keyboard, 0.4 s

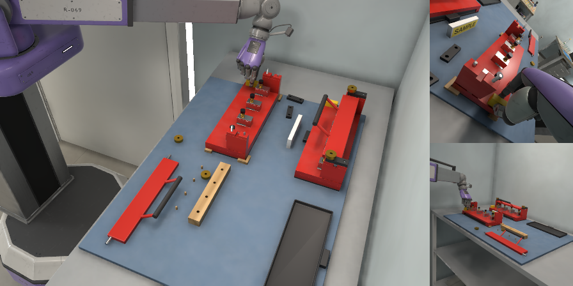R 127 758 1084, 0 100 9, -43 7 -90, 0, tips 15 41 122, 16 65 123, 7 33 71, -8 29 64, -17 31 57. Base. Camera 820, 0 69 72, 100 0 0

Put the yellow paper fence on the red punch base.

> f3 w4 k7
